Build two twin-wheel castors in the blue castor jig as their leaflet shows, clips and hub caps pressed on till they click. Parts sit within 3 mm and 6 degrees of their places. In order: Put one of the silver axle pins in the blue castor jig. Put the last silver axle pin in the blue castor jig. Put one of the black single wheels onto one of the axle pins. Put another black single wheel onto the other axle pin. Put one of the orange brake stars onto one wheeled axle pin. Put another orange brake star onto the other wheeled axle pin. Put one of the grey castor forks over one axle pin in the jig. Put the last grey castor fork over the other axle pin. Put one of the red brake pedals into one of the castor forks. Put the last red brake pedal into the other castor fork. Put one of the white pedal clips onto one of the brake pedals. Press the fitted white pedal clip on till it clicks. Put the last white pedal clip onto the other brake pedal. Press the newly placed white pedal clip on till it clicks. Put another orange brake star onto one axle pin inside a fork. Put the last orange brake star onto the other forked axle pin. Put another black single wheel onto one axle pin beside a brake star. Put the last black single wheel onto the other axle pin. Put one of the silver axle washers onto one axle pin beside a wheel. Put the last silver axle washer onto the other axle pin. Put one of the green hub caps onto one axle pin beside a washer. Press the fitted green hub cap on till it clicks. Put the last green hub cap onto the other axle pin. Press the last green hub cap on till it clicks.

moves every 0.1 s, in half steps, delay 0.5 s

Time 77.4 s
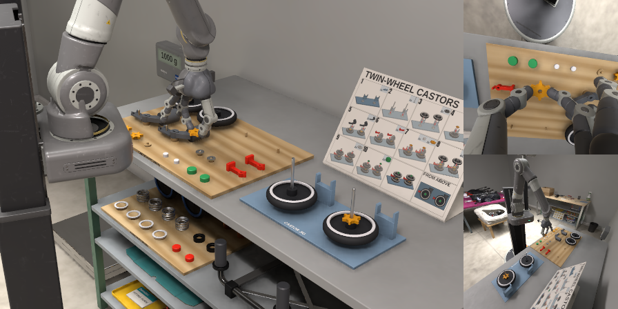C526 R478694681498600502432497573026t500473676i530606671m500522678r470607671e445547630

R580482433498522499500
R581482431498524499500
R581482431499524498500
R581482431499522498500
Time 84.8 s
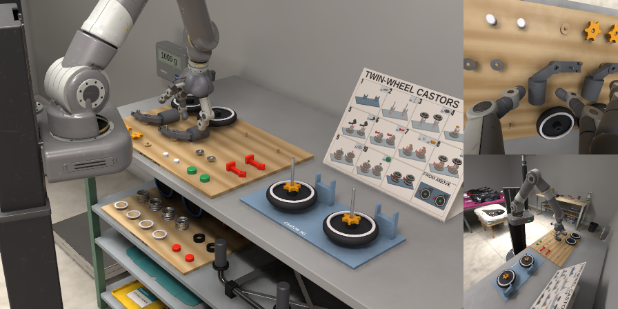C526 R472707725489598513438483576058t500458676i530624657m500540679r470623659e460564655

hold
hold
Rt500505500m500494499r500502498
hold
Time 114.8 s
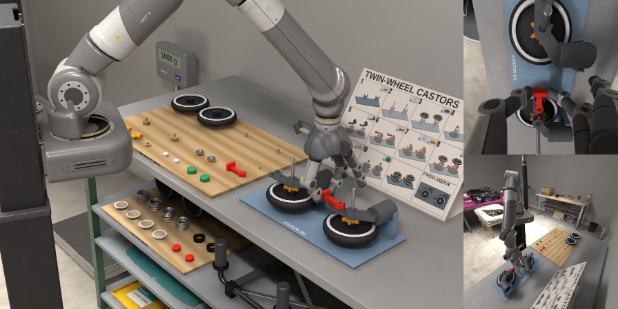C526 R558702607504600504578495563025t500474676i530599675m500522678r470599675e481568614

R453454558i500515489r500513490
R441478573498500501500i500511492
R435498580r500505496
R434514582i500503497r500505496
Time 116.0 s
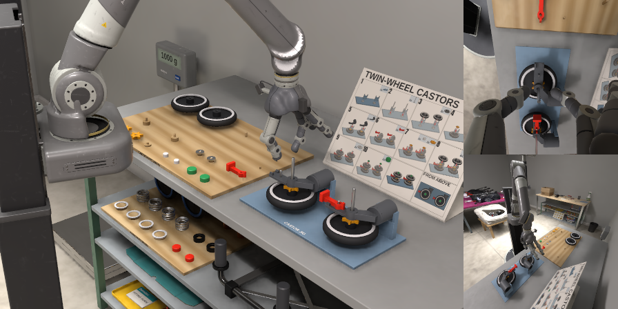C526 R534687636504600503578495563039t500467676i530624657m500530678r470623658e459552625

R438534576
R441540571
R448544561
R466542542
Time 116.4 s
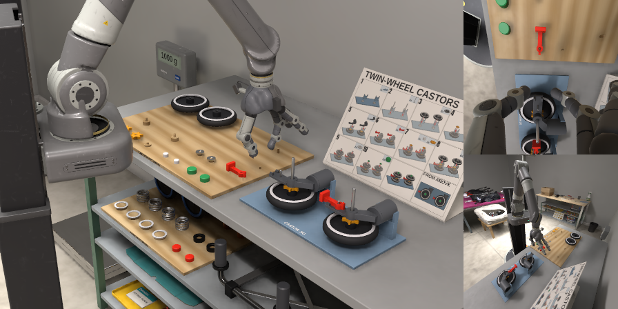C526 R522693652504600503578495563039t500467676i530625657m500530678r470624657e455551631

R482534522
R494520507
hold
R500500500
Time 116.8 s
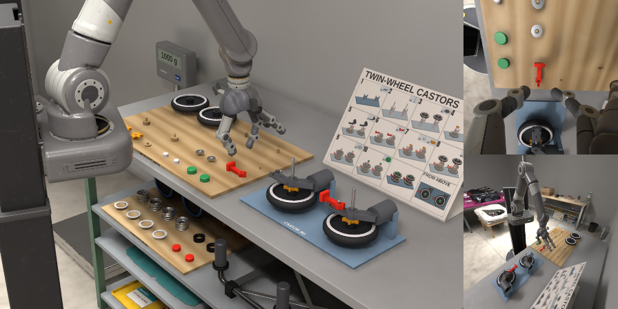C526 R506702671504600502577495563039t500467676i530625657m500530678r470624657e453553640

hold
R500502500
R499512498
R499522498
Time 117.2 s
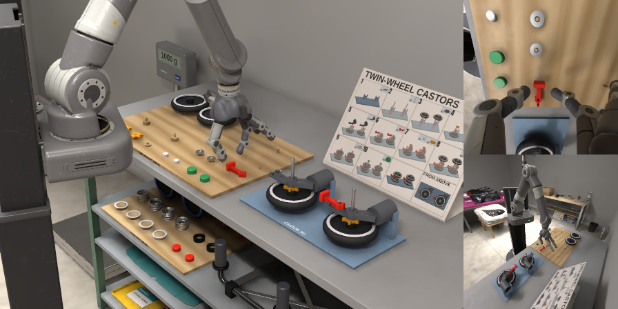C526 R501709677504600502577495563039t500467676i530625657m500530678r470624657e455556646

R500530500
R500534500
R500528500
R500518500
hold
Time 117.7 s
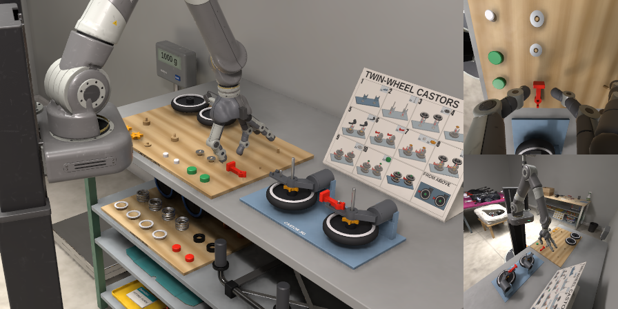C526 R501710677504600503577495564039t500467676i530625657m500530678r470624657e456557647

hold
hold
Rt500505500m500495500
hold
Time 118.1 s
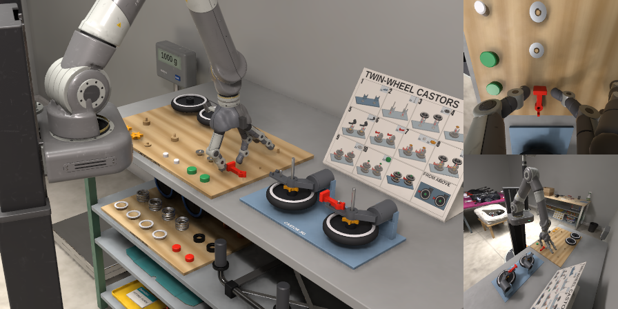C526 R501717677504600503577496564039t500467676i530625657m500530678r470624657e460561649

Rm500495500
Rt500505500m500495500
Rt500504500m500495500
Rt500504500m500495500
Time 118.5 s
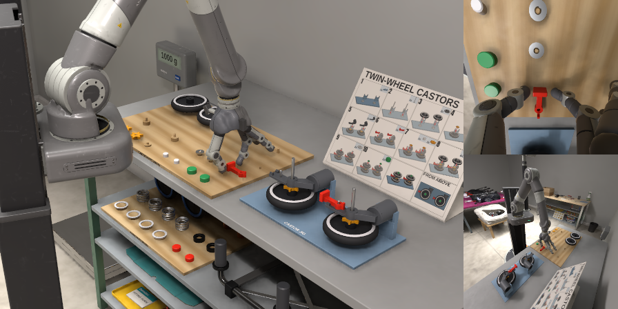C526 R501718677504600503577495564039t500468676i530625657m500530678r470624657e461561650

Rt500501500m500497499
Rt500506498i500495504m500489496r500496504
Rt500511496i500493506m500482493r500493506
Rt500513495i500492506m500480492r500493506
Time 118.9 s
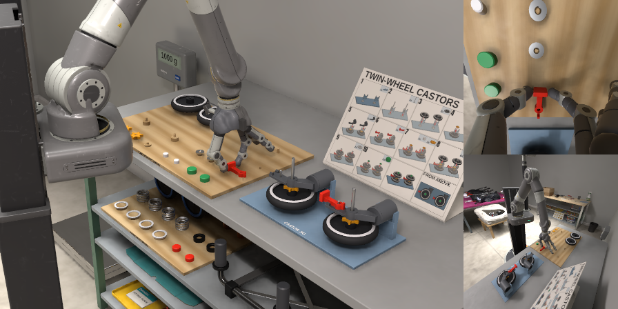C526 R501718677504600503577495563027t500473676i530625657m500524678r470624657e461561650

R500492500t500514495i500492506r500492506
R500478500i500492506r500492506
R506456491t500513496i500492505r500492506e472476482
R516434479i500492505r500492505
R531424463i500492505r500492505
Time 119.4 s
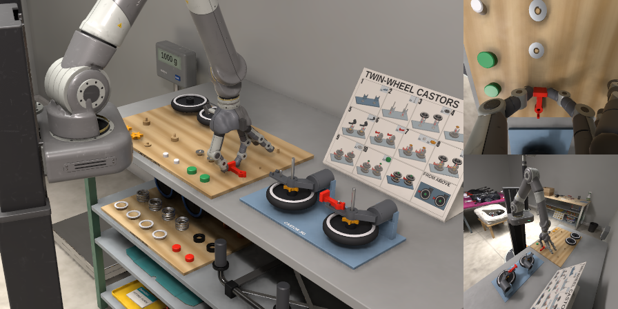C526 R501718677504600503577495563023t500475676i530621660m500521678r470621660e461561650

R546430444i500492505r500493504
R558442431i500492505r500493504
R565452422i500491504
R565464422
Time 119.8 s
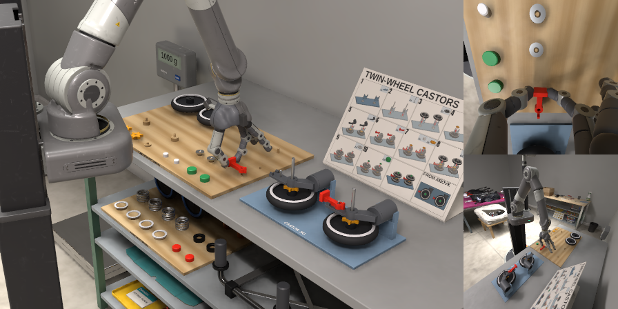C526 R502713676504600503577495563022t500475675i530611667m500521678r470612667e457558648

R564476424i500496502r500497501
R552492438
R534510459r500497501
R516518479r500496501
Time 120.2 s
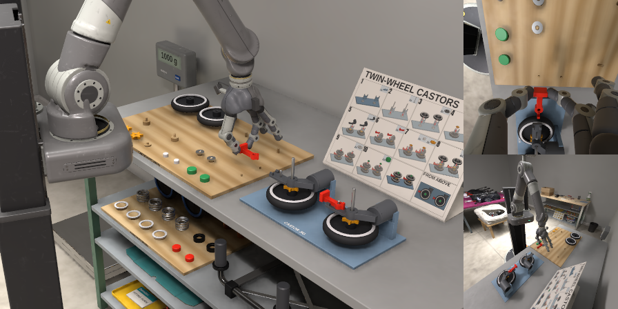C526 R511698665504600503577495564022t500476675i530601673m500521678r470603673e452551636

hold
hold
hold
hold
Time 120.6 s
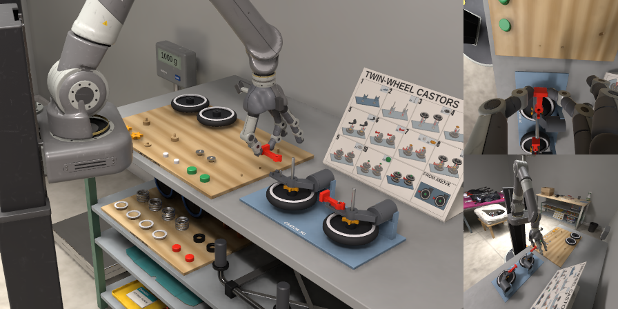C526 R524692649504600503577495563022t500476675i530595676m500521678r470598675e456551629

R500510500
R500518500498502501500
R500520500
R499518502499500502500
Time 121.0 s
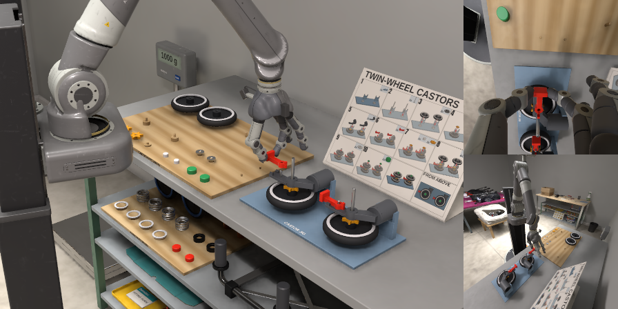C526 R526695646504600503577495563022t500476675i530595676m500521678r470594676e458553629

R498518499
R501518498
R500516500
R500512500
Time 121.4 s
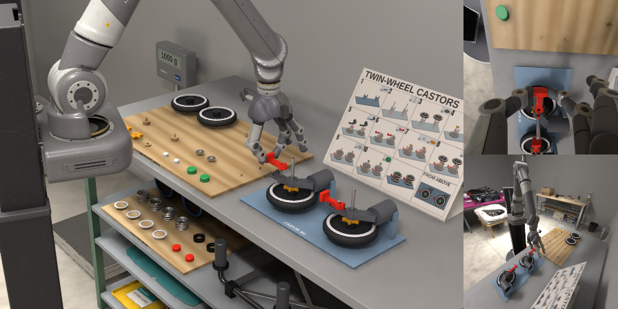C526 R526697646503600502577496563022t500476675i530595676m500521678r470594676e460554630

R500508500
hold
hold
hold
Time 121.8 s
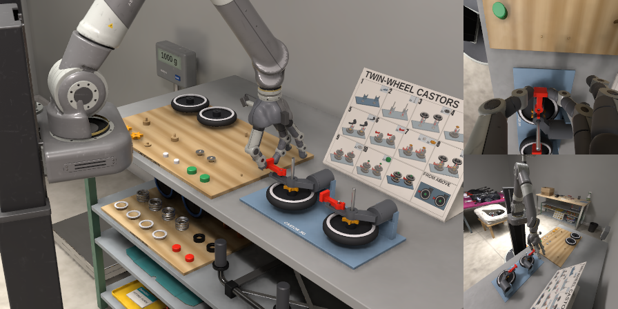C526 R526701646502600502578497563022t500476675i530595676m500521678r470594676e463555631

Rt500509498i500501499m500484495r500502500
Rt500494504i500509495m500505503r500510496
Rt500462508i500519490m500530507r500516491
Rt500447505i500521487m500559503r500521486
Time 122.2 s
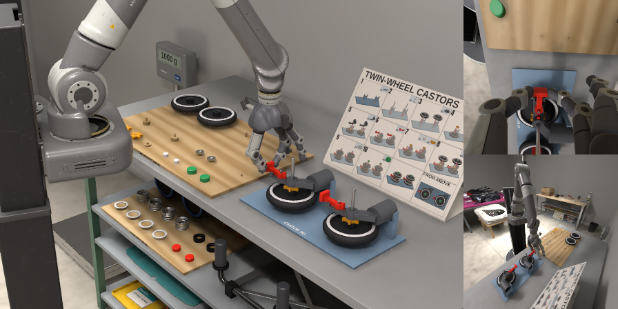C526 R526703646502600502578497563022t500476675i530595676m500521678r470594676e464556631

Rt500445498i500516489m500553499r500519487
Rt500463493m500535494
Rt500479493i500507494m500520494r500508494
Rt500488495
Ri500505496r500502498
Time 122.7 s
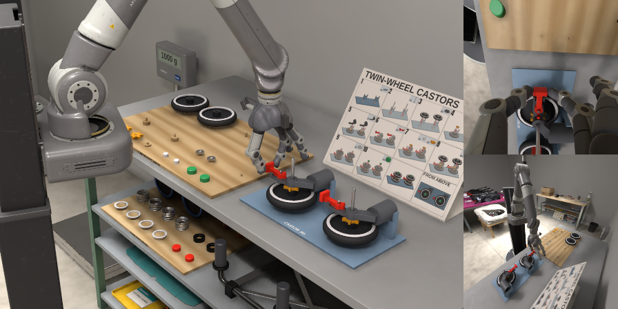C526 R526702646502600502578497563040t500466680i530604672m500529682r470603672e464556631

R500498500t500505499i500508493m500492500
R500494500t500511499m500488500
R500490500t500510499m500489499
R500486500t500509499m500490499
